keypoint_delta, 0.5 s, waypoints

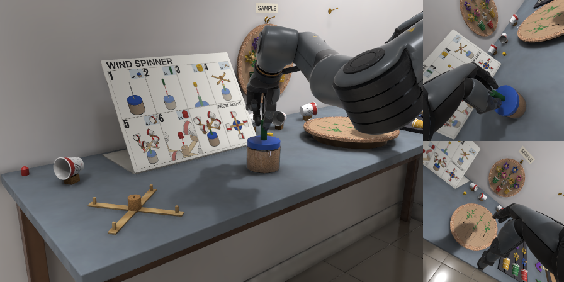R 537 104 1138, 0 100 0, -62 0 78, 96, tips 17 -13 122, 29 106 124, 6 107 125, -18 107 121. L 128 237 971, -3 100 4, 14 4 -99, 22, tips 16 -27 123, 25 -66 125, 6 -66 124, -13 -40 66. Base. Camera 360, 0 28 96, 100 1 0

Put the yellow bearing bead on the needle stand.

R500500500 L500422492503500482498498518t500509500i501491500m500491500r500500500 B500500500
